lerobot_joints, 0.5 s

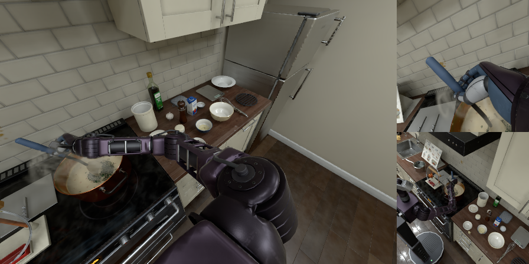R joints 54 18 -58 79 8 -37 117, 683 43 248, 45 79 -42, 88 -46 8, 13, tips 13 25 105, 18 51 105, 4 49 105, -10 47 102, -23 47 91. Torso joints 847. Base. Camera 100 -64 651, 41 -53 -74, -79 -61 0
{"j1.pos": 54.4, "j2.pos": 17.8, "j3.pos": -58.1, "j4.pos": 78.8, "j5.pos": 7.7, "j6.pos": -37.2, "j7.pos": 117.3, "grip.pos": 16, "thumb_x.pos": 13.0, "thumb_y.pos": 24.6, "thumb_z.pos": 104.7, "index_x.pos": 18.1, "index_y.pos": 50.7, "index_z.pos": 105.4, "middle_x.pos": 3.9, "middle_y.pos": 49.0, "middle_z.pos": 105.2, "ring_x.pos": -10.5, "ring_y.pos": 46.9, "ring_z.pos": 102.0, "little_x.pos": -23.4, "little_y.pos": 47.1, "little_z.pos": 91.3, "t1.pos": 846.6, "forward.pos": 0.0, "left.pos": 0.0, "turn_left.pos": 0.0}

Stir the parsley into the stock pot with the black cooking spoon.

{"j1.pos": 54.5, "j2.pos": 17.8, "j3.pos": -58.1, "j4.pos": 78.8, "j5.pos": 7.7, "j6.pos": -37.2, "j7.pos": 117.3, "grip.pos": 0, "thumb_x.pos": 14.2, "thumb_y.pos": 46.6, "thumb_z.pos": 96.7, "index_x.pos": 17.5, "index_y.pos": 39.8, "index_z.pos": 101.7, "middle_x.pos": 4.1, "middle_y.pos": 40.3, "middle_z.pos": 101.1, "ring_x.pos": -10.3, "ring_y.pos": 45.1, "ring_z.pos": 101.3, "little_x.pos": -23.3, "little_y.pos": 47.0, "little_z.pos": 91.3, "t1.pos": 846.7, "forward.pos": 0.0, "left.pos": -0.1, "turn_left.pos": 0.0}
